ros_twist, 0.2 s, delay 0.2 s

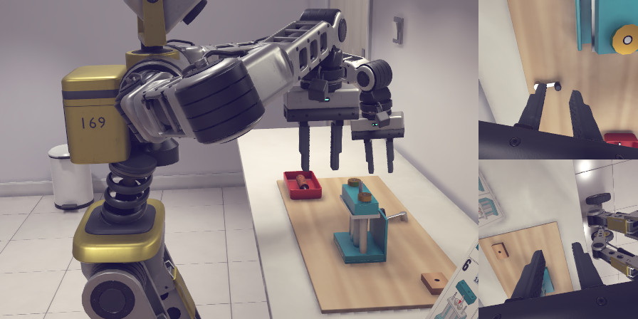R 316 -263 292, 0 0 -100, -100 1 0, 36. L 523 93 162, 11 0 -99, -93 34 -11, 31. Base. Camera 140 -1178 581, 5 96 -29, 100 -6 -3

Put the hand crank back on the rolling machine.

right_twist: {linear: {x: 0.000, y: 0.000, z: 0.000}, angular: {x: 0.00, y: 0.00, z: 0.00}}
right_gripper: {position: 0.036}
left_twist: {linear: {x: 0.061, y: 0.047, z: -0.095}, angular: {x: -0.30, y: -0.12, z: 1.94}}
left_gripper: {position: 0.031}
cmd_vel: {linear: {x: 0.000, y: 0.000}, angular: {z: 0.00}}
